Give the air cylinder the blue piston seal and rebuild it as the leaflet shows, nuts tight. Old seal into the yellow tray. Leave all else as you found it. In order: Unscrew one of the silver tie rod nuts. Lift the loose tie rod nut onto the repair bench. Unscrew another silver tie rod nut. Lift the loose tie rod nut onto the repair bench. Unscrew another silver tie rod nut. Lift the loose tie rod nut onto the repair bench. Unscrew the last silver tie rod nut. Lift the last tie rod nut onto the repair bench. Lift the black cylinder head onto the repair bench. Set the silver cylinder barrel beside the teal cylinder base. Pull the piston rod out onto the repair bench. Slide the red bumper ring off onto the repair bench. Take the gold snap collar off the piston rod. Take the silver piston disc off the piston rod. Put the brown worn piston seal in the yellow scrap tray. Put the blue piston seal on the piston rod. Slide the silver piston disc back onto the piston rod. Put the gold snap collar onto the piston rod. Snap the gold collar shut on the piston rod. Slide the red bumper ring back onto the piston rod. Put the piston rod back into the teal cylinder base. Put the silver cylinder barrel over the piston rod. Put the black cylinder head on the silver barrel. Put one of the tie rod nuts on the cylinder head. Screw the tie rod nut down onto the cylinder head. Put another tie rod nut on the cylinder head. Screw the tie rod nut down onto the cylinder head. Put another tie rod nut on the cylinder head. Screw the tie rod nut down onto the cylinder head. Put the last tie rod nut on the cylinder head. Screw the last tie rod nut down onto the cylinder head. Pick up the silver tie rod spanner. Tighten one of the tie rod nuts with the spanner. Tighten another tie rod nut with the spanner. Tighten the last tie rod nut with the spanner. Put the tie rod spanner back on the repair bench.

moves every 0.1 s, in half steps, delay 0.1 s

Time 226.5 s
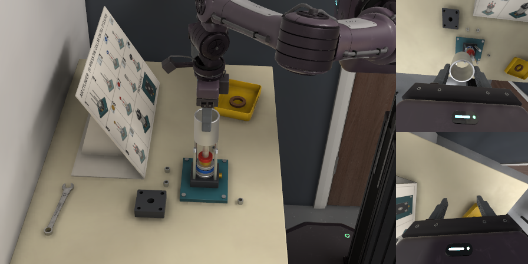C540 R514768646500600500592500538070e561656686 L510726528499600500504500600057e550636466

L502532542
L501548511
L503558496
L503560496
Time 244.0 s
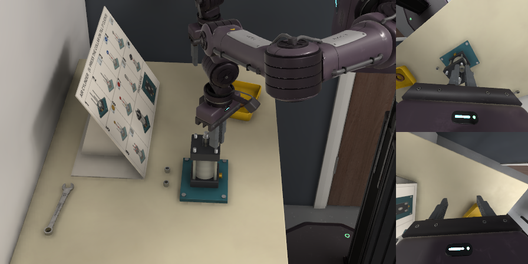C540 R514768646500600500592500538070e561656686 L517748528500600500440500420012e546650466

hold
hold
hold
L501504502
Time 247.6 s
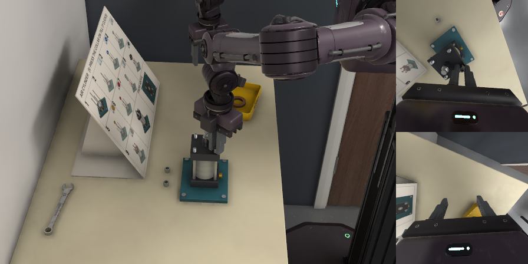C540 R514768646500600500592500538070e561656685 L517752528500600500569500427012e543643471

hold
hold
L502500499500494500500
L502498499501454502500
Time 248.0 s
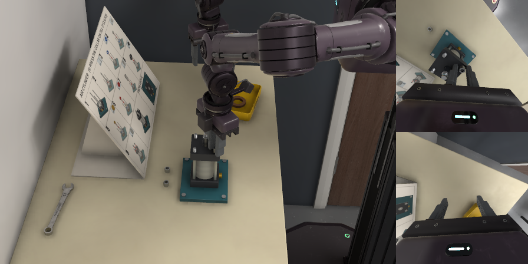C540 R513768646500600500592500538070e561656686 L517753528500600500554500416020e543642472

L504498500501412502500
L504498500500394500500e498516496
L502498499500392500500
L502498499500392500500
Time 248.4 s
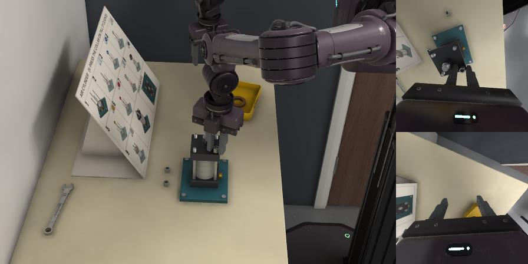C540 R514767646500600500592500538070e561656686 L517752528500600500594500466020e543645470

L502498499500390500500
L502498499500390500500
L502498499500392500500e500514496
L502498499500392500500
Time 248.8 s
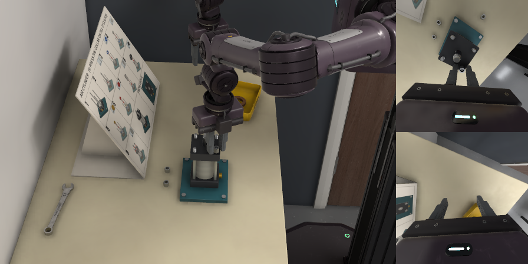C540 R514768646500600500592500538070e561656686 L517752528500600500588500547020e544649468

L502500499500390500500
L502500499500390500500e499514498
L502498499500392500500
L502498499500392500500
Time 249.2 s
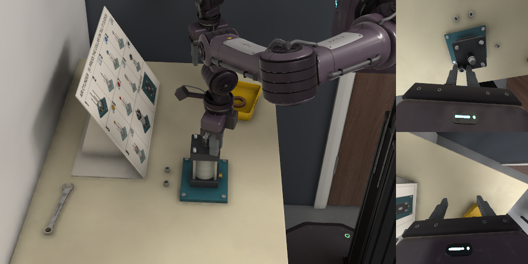C540 R514768646500600500592500538070e561656686 L517752528500600500524500597020e544653467

L504498498500390500500
L504498498500390500500e501512497
L503498501500392500500
L501498502500392500500
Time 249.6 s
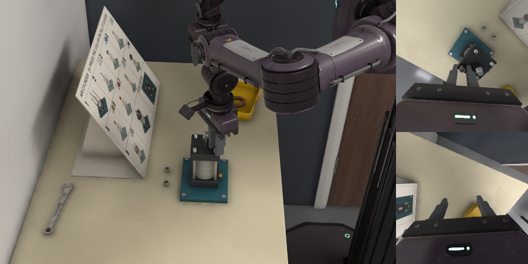C540 R514768646500600500592500538070e561656686 L517752528500600500444500583020e545656466

L502500499500392500500e499508498
L504500498500392500500e497492506
L502498499500398500480
L504498500500436500500
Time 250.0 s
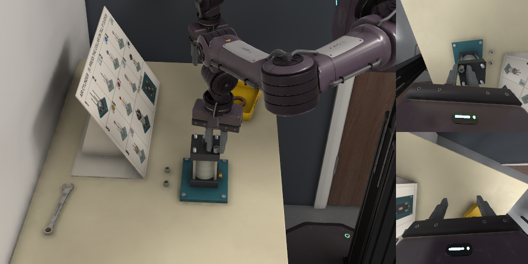C540 R514768646500600500592500538070e561655685 L517752528500600500401500515020e545657465

hold
hold
hold
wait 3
L502500499
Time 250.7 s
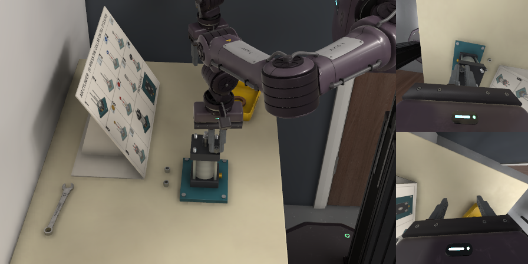C540 R514768646500600500592500538070e561656686 L517752528500600500400500496012e545658465

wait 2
L502500499500546500500e495488507
L502500499500592500500
L502500499500608500500
L502500499501608502500e497486506
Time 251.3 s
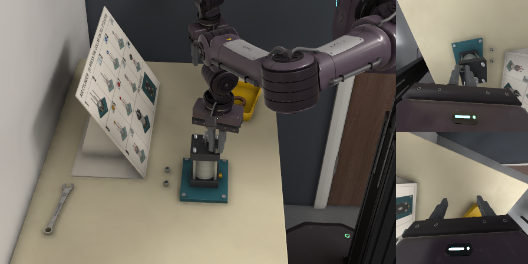C540 R514768646500600500592500538070e561656686 L517752528500600500408500540012e545656466

L502500499501610502500
L502500499498610501500
L502500499498608501500e495484507
L502500499500608500500
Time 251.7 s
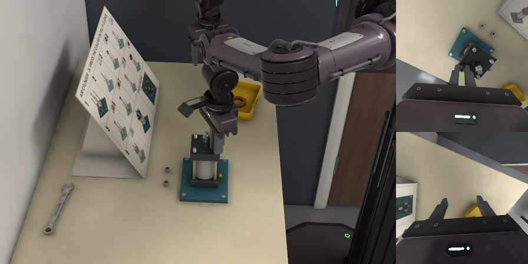C540 R514768646500600500592500538070e561656686 L517752528500600500469500595012e544653467

L502500499500610500500
L502500499501608502500e498480508
L502500499500608500500
L502500499500610500500
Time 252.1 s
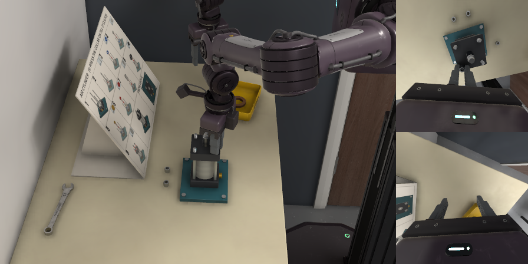C540 R514768646500600500592500538070e561656686 L517752528500600500549500587012e544649468

L502500499500610500500
L502500499500610500500
L502500499500608500500e497494504
L502500499500608500500
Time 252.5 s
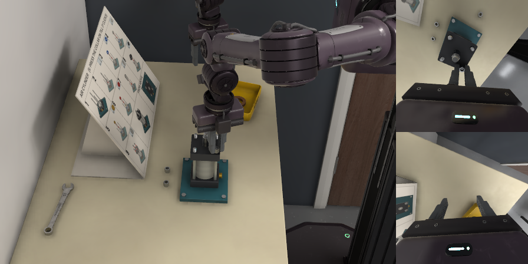C540 R514768646500600500592500538070e561656686 L517752528500600500598500521012e543645470

L502500499500608500500e497496504
L502500499500610500500e497510499
L502500499500610500500
L502500499500600500510
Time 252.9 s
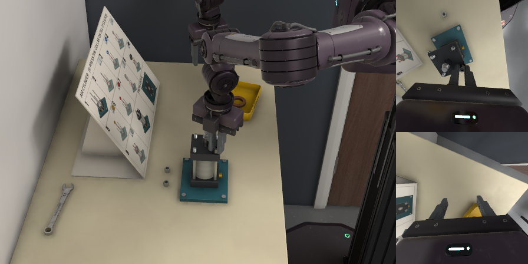C540 R514768646500600500592500538070e561656686 L517752528500600500581500441012e543645470

L502500499500562500508
hold
hold
L504500498500492500500
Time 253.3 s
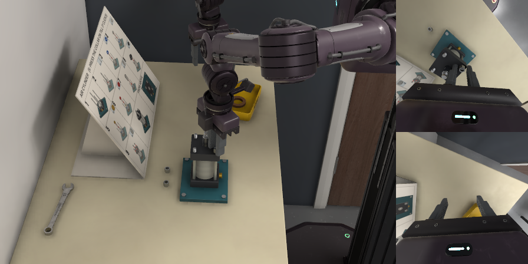C540 R514768646500600500592500538070e561656686 L517752528500600500553500415020e543644470

L504500500500452500500
L504498500500408500500
L502498499500390500500e500516496
L501500497501388502500
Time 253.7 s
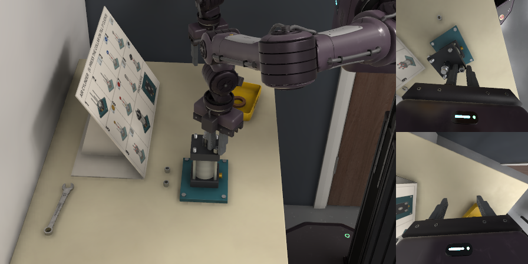C540 R514768646500600500592500538070e561656686 L517752528500600500586500449020e543646469

L502500499500386500500
L503498501500386500500
L502498499500386500500e499514498
L502500499500386500500
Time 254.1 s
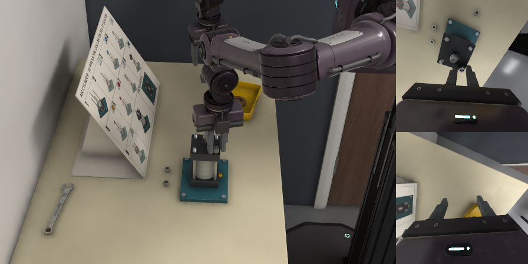C540 R514768646500600500592500538070e561656686 L517752528500600500594500533020e544650467

L502498499500386500500
L502498499500386500500
L504500498500388500500e498512501
L504500498500388500500
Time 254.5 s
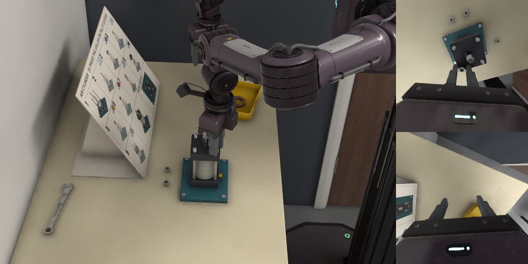C540 R514768646500600500592500538070e561656686 L517752528500600500535500594020e545654466

L502498499500386500500
L502500499500386500500
L502500499500386500500e500512500
L502498499500386500500e497502506
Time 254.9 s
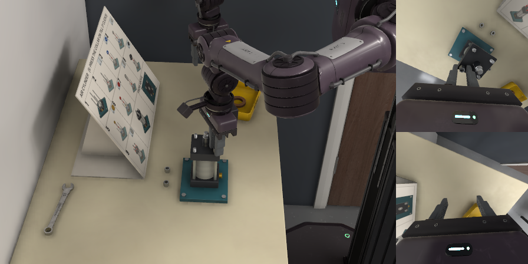C540 R514768646500600500592500538070e561656686 L517752528500600500451500587020e545657465

L503498501500386500500e494492510
L503498501500386500500
L503498501500388500500
L504500498500388500500e497500504
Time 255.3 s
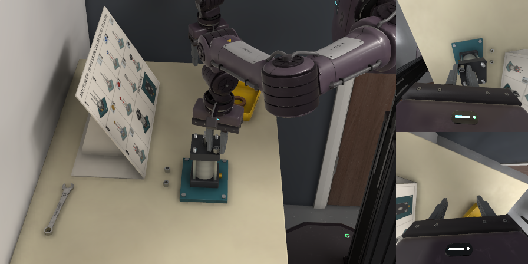C540 R514768646500600500592500538070e561656686 L517752528500600500402500518020e545657465

L502500499500386500500e496490505
L502498499500386500500
Re495502496 L502500499500386500500e498508501
L502498499500394500480e495492507
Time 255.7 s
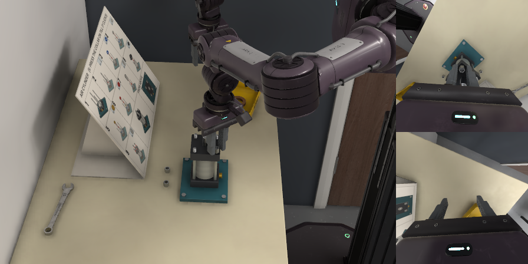C540 R514768646500600500592500538070e561656686 L517752528500600500423500437020e545658465

Re496504497 L503498501500436500500
L502500499500478500500e498494501
L504500498
hold
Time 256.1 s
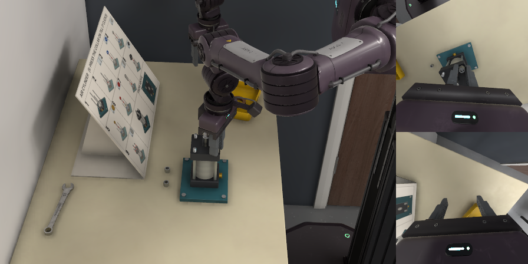C540 R514768646500600500592500538070e561657686 L517753528500600500454500411013e545657466

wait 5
L502494499
hold
hold
L504494498501550502500
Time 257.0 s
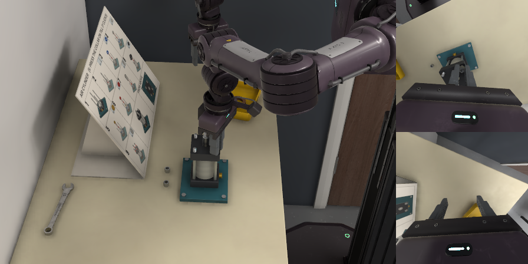C540 R513768646500600500592500538070e561657686 L517753528500600500453500412012e545657466

L504494498501600502500
L504494498500616500500e494482510
L504494498500616500500
L504494498500616500500
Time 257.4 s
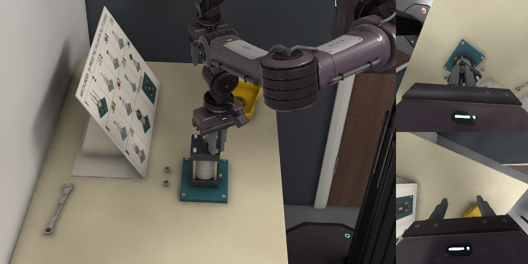C540 R513767646500600500592500538070e561656686 L517753528500600500407500463012e545655466

L504494498498618501500e494480510
L504494498498618501500
L504494498500616500500
L504494498500616500500e495478512
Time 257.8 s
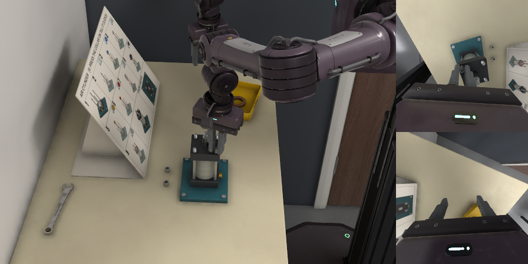C540 R513768646500600500592500538070e561656686 L517753528500600500413500550012e544651467

L504494498500618500500
L504494498501618502500
L504494498501618502500e496480514
L504494498499618503500
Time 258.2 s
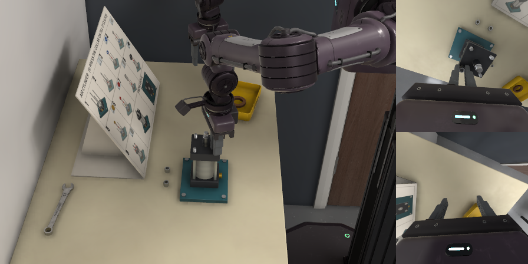C540 R513768646500600500592500538070e561656686 L517753528500600501485499599012e544647468

L504494498498616501500e497498504
L504494498500616500500
L504494498500618500500e498502501
L504494498500618500500
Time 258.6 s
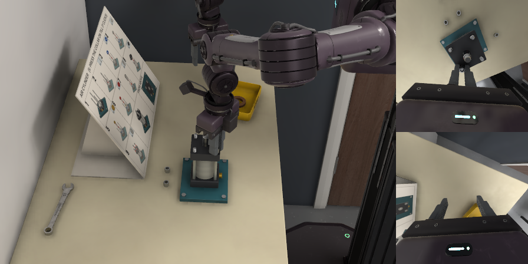C540 R513768646500600500592500538070e561656686 L517753528500600500568500573012e543645470

L504494498500616500500e497498506
L504494498500616500500e497504504
L504494498500618500500
L504494498500618500500e497496506
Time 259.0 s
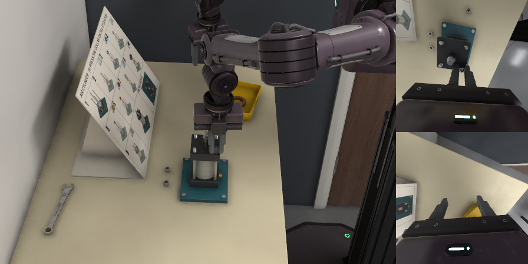C540 R513768646500600500592500538070e561656686 L517753528500600500600500492012e543646469

L504494498498608501510e498502501
L504494498501566502508
L504494498500524500500
hold
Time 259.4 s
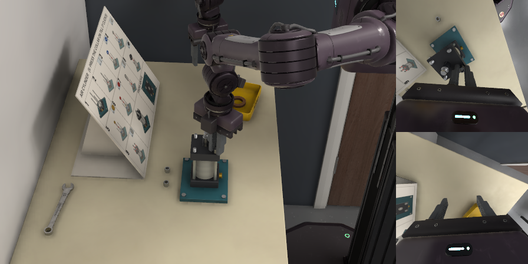C540 R513768646500600500592500538070e561656686 L517753528500600501576500435016e544646469

L502498499500492500500
L502502499500450500500
L502502499500408500500
L502500499500390500500
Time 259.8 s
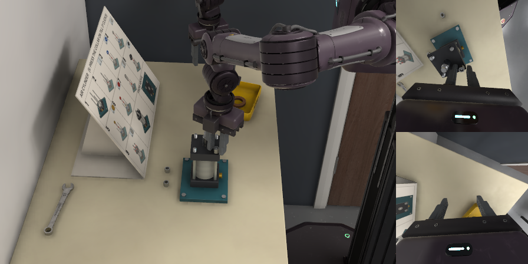C540 R514768646500600500592500538070e561656686 L517752528500600500590500456022e543646469

L502498499500386500500e500516496
L504498498500386500500
L502498499501386502500
L502500499500386500500e500516496
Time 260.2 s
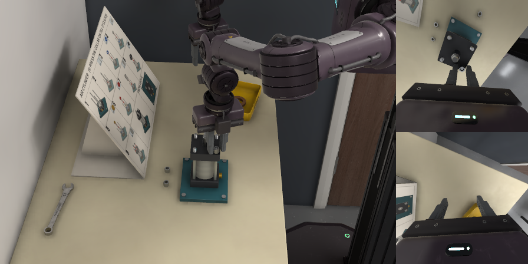C540 R514768646500600500592500538070e561656686 L517752528500600500592500540020e544650467

L502500499500388500500
L502498499500388500500
L502498499500386500500e502514495
L502500499500386500500
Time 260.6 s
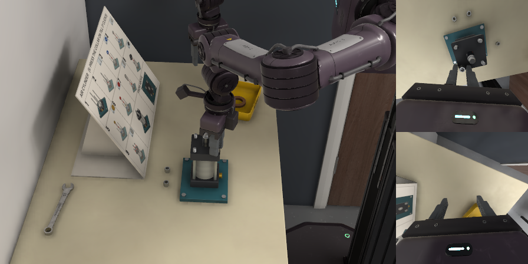C540 R514768646500600500592500538070e561656686 L517752528500600500529500596020e545654466

L504498500500386500500
L504498500500386500500e498510501
L502500499500386500500
L502500499500386500500e497500504
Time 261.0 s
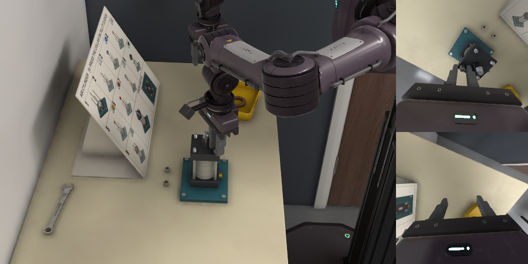C540 R514767646500600500592500538070e561656686 L517752528500600500445500583020e545657465

L502500499500386500500e495494507
L503498501500388500500
L503498501500388500500
Re495500496 L504500498500386500500e497496504
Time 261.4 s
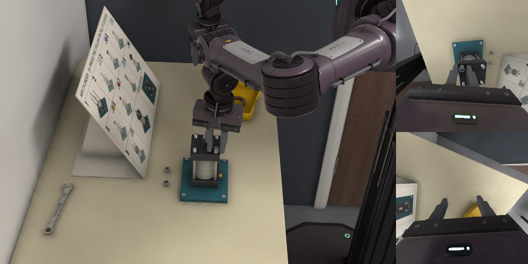C540 R514768646500600500592500538070e561655685 L517752528500600500401500512020e545658465

L502498499500386500500
L502496499500386500500e498500501
Re497506499 L502498499500386500500e497496504
L502500499500386500500e496492505
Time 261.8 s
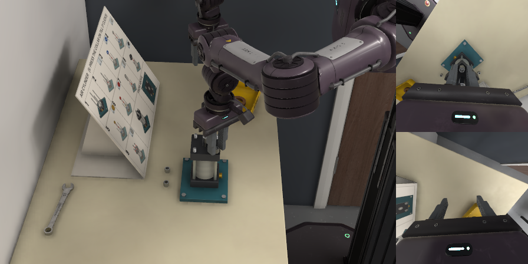C540 R513767646500600500592500538070e561655685 L517752528500600500428500431020e545658465

L502500499502394499500
L502498499500436500500
L504500498500478500500
hold
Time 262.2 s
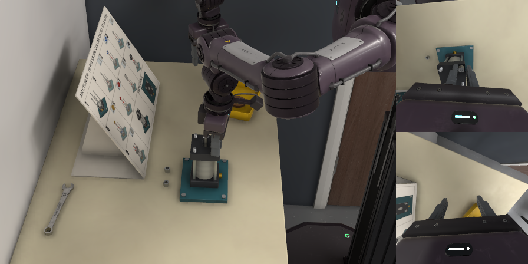C540 R514768646500600500592500538070e561656685 L517752528500600500481500402020e545658465

hold
hold
hold
L503500501
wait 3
L502500499500500500480
hold
hold
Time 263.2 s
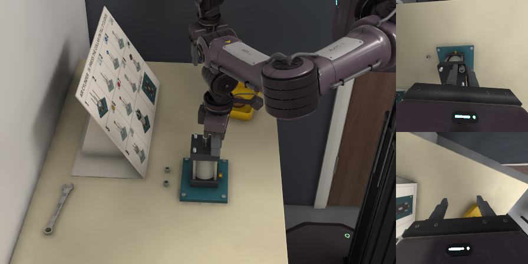C540 R514768646500600500592500538070e561656685 L517753528500600500481500402020e545658465

hold
hold
L502498499
L502498499500526500500
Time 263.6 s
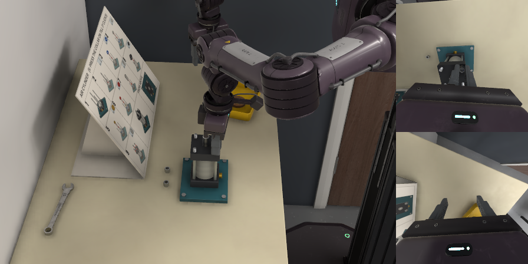C540 R514768646500600500592500538070e561656685 L517753528500600500481500402012e545658465

L502498499500570500500e495488507
L502498499500598500500
L502498499501606502500
L502498499501606502500e497484506
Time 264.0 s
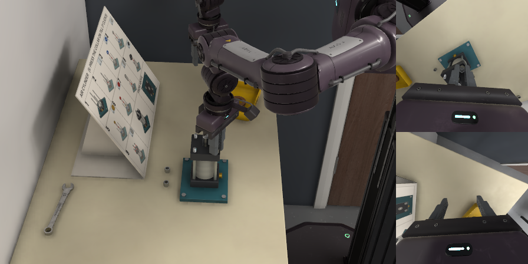C540 R514768646500600500592500538070e561656686 L517753528500600500432500426012e545656466

L502498499501606502500
L502498499498608501500
L502498499498608501500e495484507
L502498499501608502500
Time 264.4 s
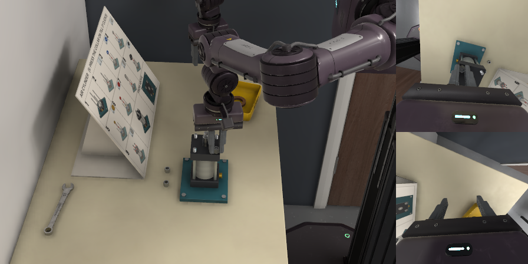C540 R514768646500600500592500538070e561656686 L517753528500600500400500500012e544653467

L502498499500608500500e494482510
L502498499500606500500
L502498499501606502500
L502498499501608502500e497482511
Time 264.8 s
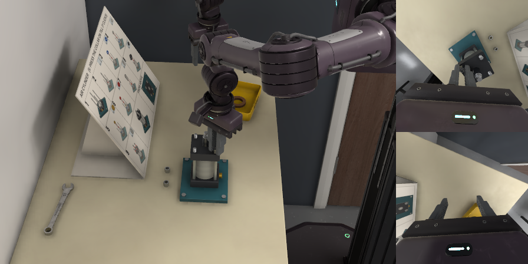C540 R514768646500600500592500538070e561656686 L517753528500600500432500573012e544650468

L502498499500608500500
L502498499500608500500
L502498499501608502500e499494503
L502498499501606502500
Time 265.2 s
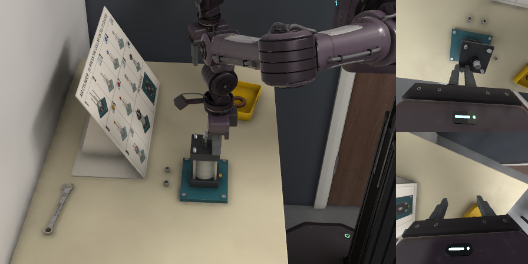C540 R514768646500600500592500538070e561656686 L517753528500600500508500600012e543646470

L502498499501606502500
L502498499500608500500e496508502
L502498499500608500500
L502498499501608502500
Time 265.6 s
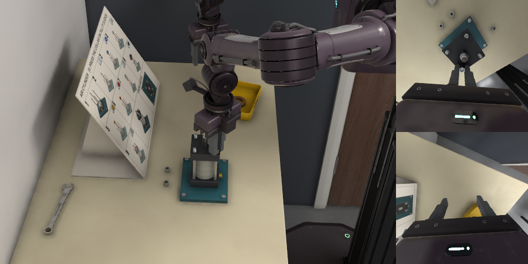C540 R514767646500600500592500538070e561656686 L517753528500600500579500562012e543646470

L502498499501608502500e500504500
L502498499500608500500
L502498499500606500500e496504505
L502498499500582500510e497510499
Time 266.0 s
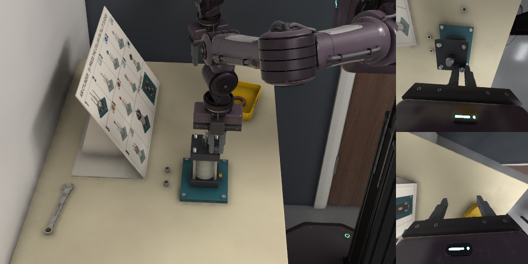C540 R514768646500600500592500538070e561656686 L517753528500600500599500484012e543645470

L502498499501540502508
hold
hold
hold
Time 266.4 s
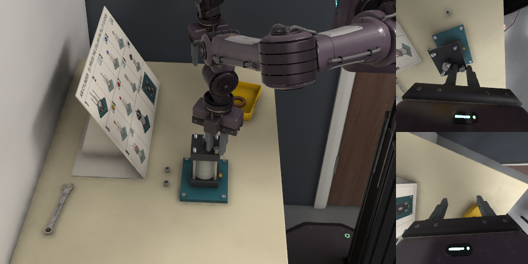C540 R514768646500600500592500538070e561656686 L517753528500600500591501458022e543646469

hold
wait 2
L502464499500484500500
L496430502500464500500
L481422510500436500500
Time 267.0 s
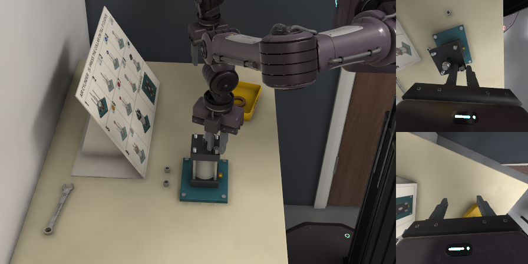C540 R513768646500600500592500538070e561656686 L517750528500600501593501462020e544645468

L461434521499408498500
L442466531499396498500
L428502538500394500500
L428538538500402500500e454530563
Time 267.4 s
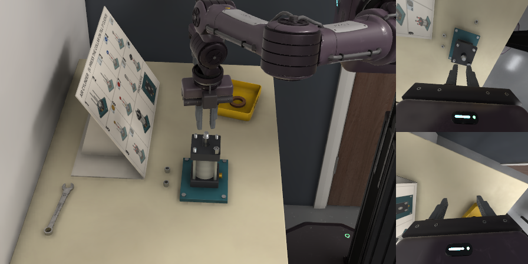C540 R514767646500600500592500538070e561656686 L508736533500600500597500524020e542642472

L434562533500410500500e457542564
L446578526501420502500e463558558
L458588522501428502500e470564554
L467596515499436503500
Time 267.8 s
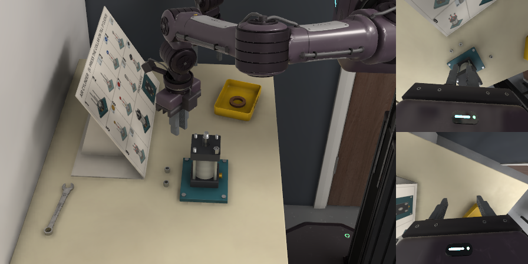C540 R513768646500600500592500538070e561656686 L493749541501600500558499581020e533652485

L478600509499442503500
L485600506501448502500
L492592502501456502500
L499554498499474503500
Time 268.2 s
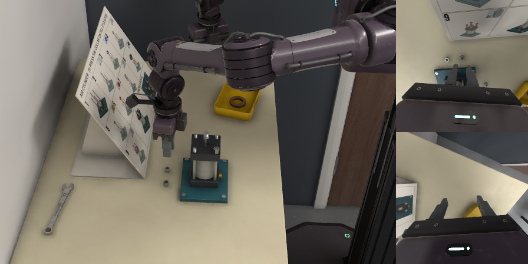C540 R514768646500600500592500538070e561656686 L487771544501600500516500599020e530667494

L504516498
hold
hold
hold
